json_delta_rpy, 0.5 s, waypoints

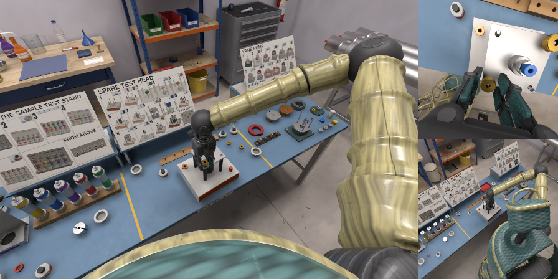R 593 -137 205, 0 0 -100, 18 -98 0, 34. Head -16 48. Camera 126 -22 882, 64 -19 -74, -28 -96 0

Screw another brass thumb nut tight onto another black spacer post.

{"arm": {"position": {"x": 0.3, "y": -0.1, "z": 0.6}, "rotation": {"roll": 0.0, "pitch": 0.0, "yaw": 59.6}}}
